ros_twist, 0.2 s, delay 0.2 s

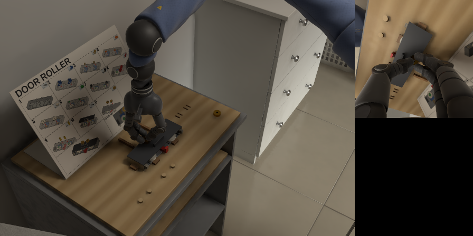R 473 -724 76, 0 0 -100, 65 -76 0, 0, tips 0 -12 174, 15 10 178, -15 11 177. Base. Camera 956 56 1023, -44 -57 -69, -79 61 0

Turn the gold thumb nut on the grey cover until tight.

twist: {linear: {x: -0.002, y: -0.005, z: 0.018}, angular: {x: 0.00, y: 0.00, z: 0.00}}
gripper: {position: 0.003}
thumb: {thumb_x: 0.000, thumb_y: -0.046, thumb_z: 0.021}
index: {index_x: 0.000, index_y: 0.052, index_z: 0.016}
middle: {middle_x: 0.000, middle_y: 0.039, middle_z: 0.015}
cmd_vel: {linear: {x: 0.000, y: 0.000}, angular: {z: 0.00}}
